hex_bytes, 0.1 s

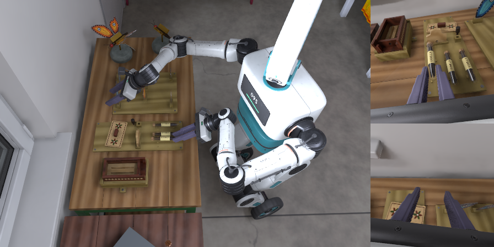R -306 1126 856, -70 71 9, 13 0 99, 57. L -22 1239 723, -81 59 -3, -3 0 100, 18. Base. Camera 1317, 1 84 54, 100 -2 0

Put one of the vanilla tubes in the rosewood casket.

8008008008008008008E68D679E7F67FD7E47FAE18800800800
